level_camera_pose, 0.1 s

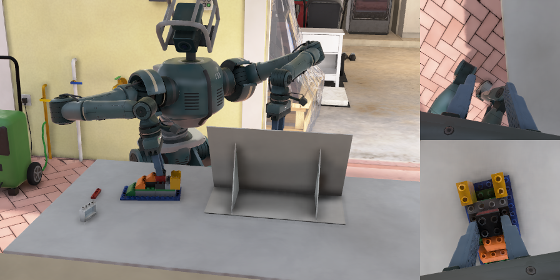R -158 649 1570, 19 98 0, -1 0 -100, 31. L 249 608 1811, -1 100 0, -51 0 -86, 40. Base. Camera 737, 0 33 94, 100 -1 0
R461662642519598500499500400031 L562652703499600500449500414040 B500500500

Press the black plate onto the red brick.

R460664643519598500499501400000
